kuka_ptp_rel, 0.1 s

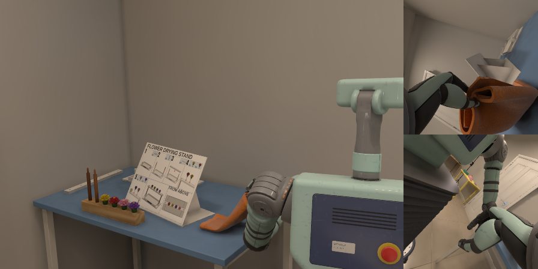R joints 71 40 -66 104 136 -70 -40, 351 25 95, -18 20 -96, -52 81 26, 15, tips 13 20 104, 13 59 105, 6 36 62. L joints 42 22 -10 89 -1 -147 106, 524 423 148, -19 70 -68, -30 -71 -64, 0, tips 13 -32 106, 14 -48 106, 5 -38 53. Torso joints 220. Base. Camera -1030 4 746, 91 35 -21, 36 -93 -2

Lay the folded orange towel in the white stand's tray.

L: PTP_REL {A1 2.61, A2 0.70, A3 2.96, A4 1.03, A5 2.96, A6 -0.33, A7 -4.97}
